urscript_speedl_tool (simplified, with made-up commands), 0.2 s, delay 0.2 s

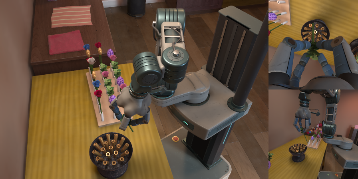R -22 733 579, -22 97 11, -33 3 -94, 30, tips 0 -22 157, 24 0 156, 0 27 157, -26 0 157. Base. Camera 1847, 0 71 70, 100 0 0

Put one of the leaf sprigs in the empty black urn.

speedl(in_tool([0.010, 0.113, 0.014, -0.07, 0.00, -0.72]), a=5)
rq_move(231)
set_thumb([0.000, 0.000, 0.000])
set_index([0.000, 0.000, 0.000])
set_middle([0.000, 0.000, 0.000])
set_ring([0.000, 0.000, 0.000])
set_base([0.000, 0.000, 0.00])
